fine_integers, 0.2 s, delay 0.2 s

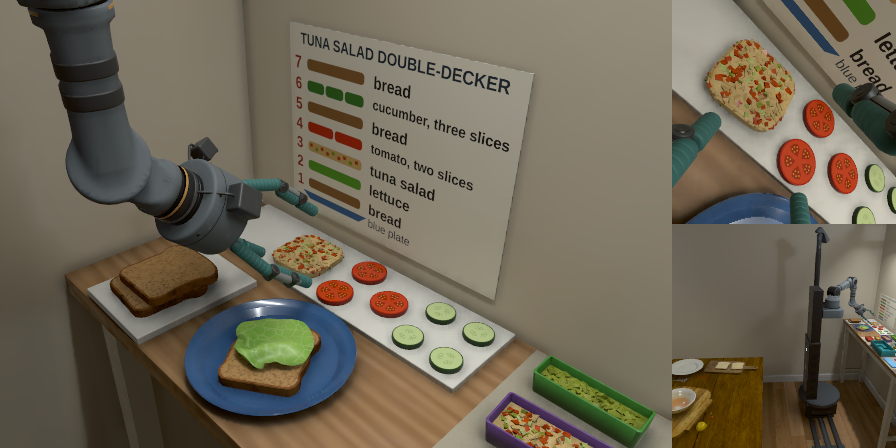R 601 338 78, 77 -2 -64, 64 -2 77, 102. Camera 153 -199 507, 62 62 -49, 71 -70 1
60088,33831,7829,17186,16763,7831,10195

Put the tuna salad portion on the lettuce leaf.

66239,37565,7326,16437,17743,8319,12187
